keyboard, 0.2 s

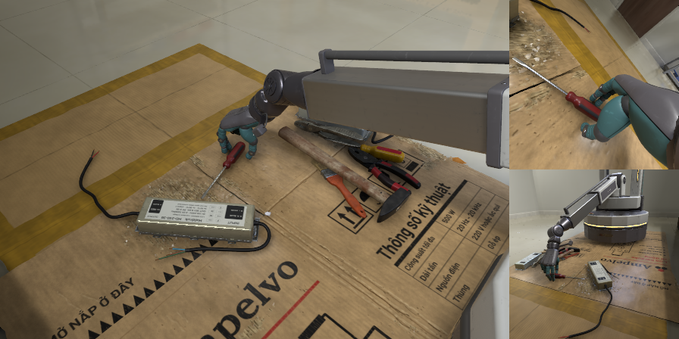R -43 632 745, 1 100 3, -89 0 45, 46, tips 15 17 122, 23 79 123, 7 77 123, -9 32 78, -18 32 70. Camera 655, 0 68 73, 100 0 0

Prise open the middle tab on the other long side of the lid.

> x5 index 0 -2 0 middle 0 -4 0
